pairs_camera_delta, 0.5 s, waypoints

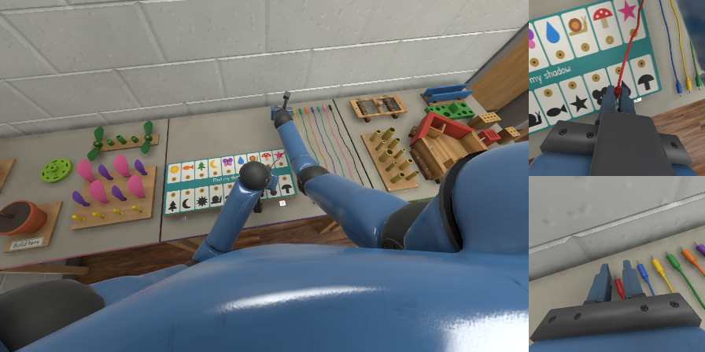R 77 -333 981, 0 -53 85, 100 1 0, 23. L 8 22 724, 15 10 98, 95 26 -17, 11. Base. Camera 769, 0 -46 -89

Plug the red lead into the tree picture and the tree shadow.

R: position x=-4 y=+13 z=+3 rotation rx=+0.1 ry=+0.0 rz=-0.2 | L: position x=-8 y=-3 z=-1 rotation rx=+2.9 ry=-2.2 rz=-1.3 grip=-11 | base forward=+0 left=+0 turn_left=+0.0
